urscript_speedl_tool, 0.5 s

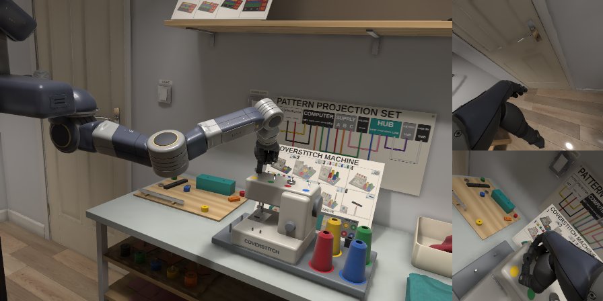R 131 343 1053, 0 100 0, 18 1 98, 11, tips 17 29 107, 18 63 108, 7 45 63, -10 43 56, -22 42 51. L -713 328 1468, 0 100 0, 17 0 -98, 96, tips 15 12 123, 21 -106 124, 4 -106 125, -13 -107 122, -28 -104 102. Base. Camera 579, 2 25 97, 100 -6 0

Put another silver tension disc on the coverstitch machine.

speedl(in_tool([0.000, 0.000, 0.023, 0.00, 0.00, 0.00]), a=5) # right
rq_move(236) # right
set_thumb([0.000, -0.002, 0.004]) # right
set_index([-0.002, 0.006, 0.003]) # right
set_middle([0.000, 0.000, 0.000]) # right
set_ring([0.000, 0.000, 0.000]) # right
set_little([0.000, 0.000, 0.000]) # right
speedl(in_tool([0.000, 0.000, 0.000, 0.00, 0.00, 0.00]), a=5) # left
rq_move(0) # left
set_thumb([0.000, 0.000, 0.000]) # left
set_index([0.000, 0.000, 0.000]) # left
set_middle([0.000, 0.000, 0.000]) # left
set_ring([0.000, 0.000, 0.000]) # left
set_little([0.000, 0.000, 0.000]) # left
set_base([0.000, 0.000, 0.000])
